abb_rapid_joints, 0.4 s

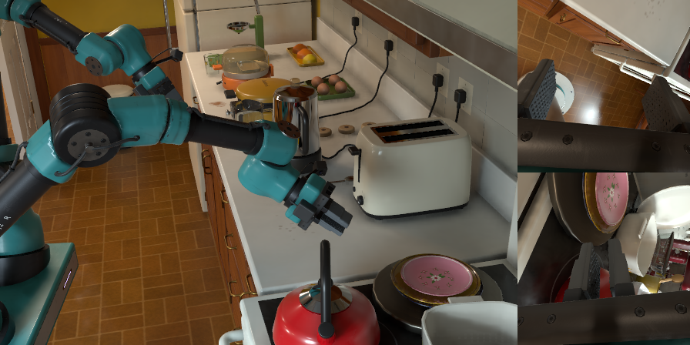R joints -15 44 76 91 -40 2, 808 -132 144, 80 -29 -53, 48 -21 85, 13. L joints -15 -9 134 -35 30 -114, 442 274 254, 54 -14 -83, 39 -83 39, 94. Camera 660 -1279 819, -1 90 -44, 100 -1 -5
T_ROB_R: MoveAbsJ [-15.2,44.4,75.9,91.0,-40.2,1.5], vmax, fine, tool0;
T_ROB_R: g_MoveTo 13.5;
T_ROB_L: MoveAbsJ [-14.5,-9.5,133.7,-34.9,30.0,-114.5], vmax, fine, tool0;
T_ROB_L: g_MoveTo 94.0;

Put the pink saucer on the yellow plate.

T_ROB_R: MoveAbsJ [-16.0,43.1,77.6,91.0,-40.9,2.1], vmax, fine, tool0;
T_ROB_R: g_MoveTo 56.5;
T_ROB_L: MoveAbsJ [-14.6,-9.5,133.7,-35.0,30.0,-114.4], vmax, fine, tool0;
